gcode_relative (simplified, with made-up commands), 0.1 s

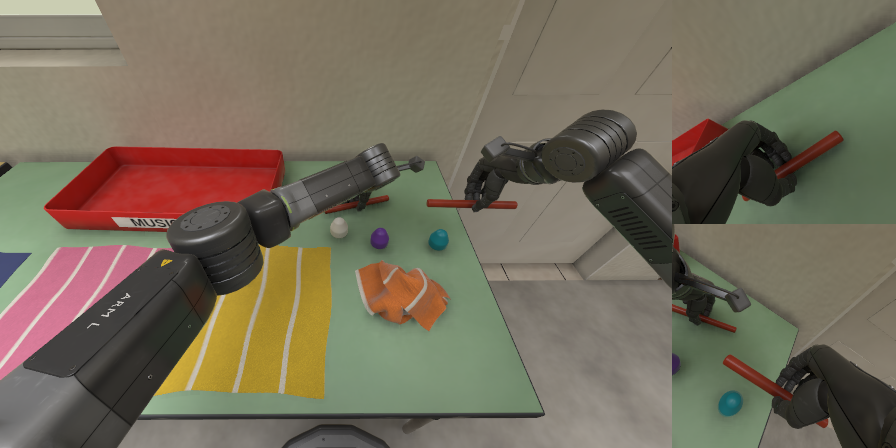R 556 -286 127, 0 10 -99, 100 0 0, 13, tips 15 34 124, 21 61 125, 4 62 125, -13 60 122, -27 60 109. L 672 -57 16, 3 1 -100, -96 -29 -3, 19, tips 15 -31 124, 21 -64 125, 4 -66 125, -13 -65 122, -27 -68 110. Base. Head 0 40. Camera 142 -1 511, 68 0 -74, 0 -100 0

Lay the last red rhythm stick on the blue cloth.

T1 G91 G1 X0.0 Y0.0 Z0.0 A0.0 B0.0 C0.0 S0.6
T2 G91 G1 X0.0 Y0.0 Z0.0 A0.0 B0.0 C0.0 S20.8
T2 M100 (thumb) 0.2 -1.3 -0.2
T2 M100 (index) 0.0 1.0 0.1
T2 M100 (middle) 0.0 1.5 0.1
T2 M100 (ring) 0.0 2.5 0.0
T2 M100 (little) -0.1 1.9 0.0
